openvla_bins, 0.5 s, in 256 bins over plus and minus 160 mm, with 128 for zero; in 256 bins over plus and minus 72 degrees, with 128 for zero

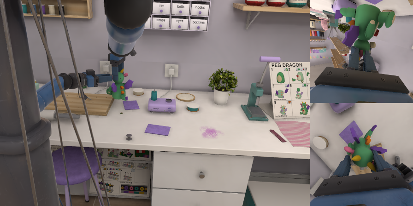R -190 -141 1346, -4 91 41, -24 39 -89, 65. L -234 -129 1314, 84 -13 53, -53 -39 75, 18. Base. Camera 626, 4 -91 -42

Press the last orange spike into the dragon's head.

125 128 127 127 138 133 70 84 134 115 123 124 134 49 128 128 128
